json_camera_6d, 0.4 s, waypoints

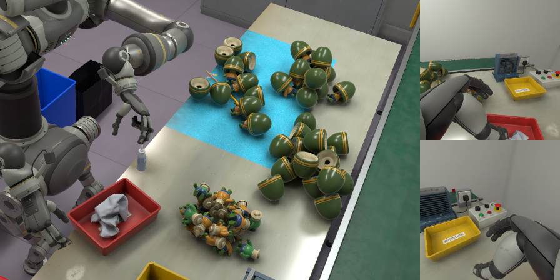R -324 202 1217, 47 58 67, 18 68 -71, 50, tips 13 8 104, 20 70 106, 5 71 105, -8 33 55, -18 33 50. L -209 -11 1401, -30 95 2, -94 -30 18, 60, tips 13 -3 104, 20 -76 105, 5 -76 105, -8 -34 55, -18 -33 50. Camera 1959, 11 -73 -67
{"right": {"position": [-0.324, 0.202, 1.217], "rotation": [0.864, -0.453, -0.219, 0.176, 0.679, -0.712], "gripper": 0.050, "thumb": [0.013, 0.008, 0.104], "index": [0.020, 0.070, 0.106], "middle": [0.005, 0.071, 0.105], "ring": [-0.008, 0.033, 0.055], "little": [-0.018, 0.033, 0.050]}, "left": {"position": [-0.209, -0.011, 1.401], "rotation": [-0.179, -0.038, -0.983, -0.937, -0.298, 0.182], "gripper": 0.060, "thumb": [0.013, -0.003, 0.104], "index": [0.020, -0.076, 0.105], "middle": [0.005, -0.076, 0.105], "ring": [-0.008, -0.034, 0.055], "little": [-0.018, -0.033, 0.050]}}

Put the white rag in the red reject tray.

{"done": true}
